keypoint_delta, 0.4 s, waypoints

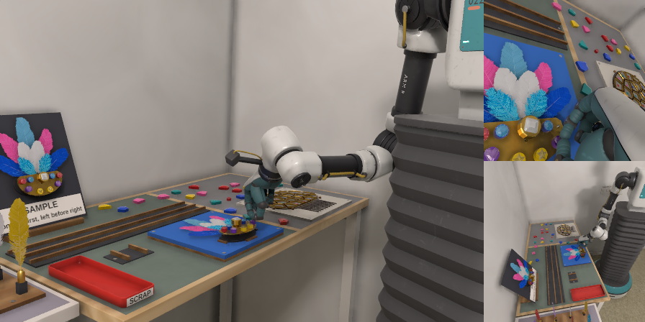R 42 344 1115, 0 100 0, -30 -1 95, 0, tips 18 38 107, 19 52 108, 6 43 74, -10 40 66, -22 39 59. Base. Camera 391, 1 18 98, 100 -4 0

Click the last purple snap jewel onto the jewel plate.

R501508500500499496500499505t501504498i501496498m500500499r500500499l500500500 B500500500
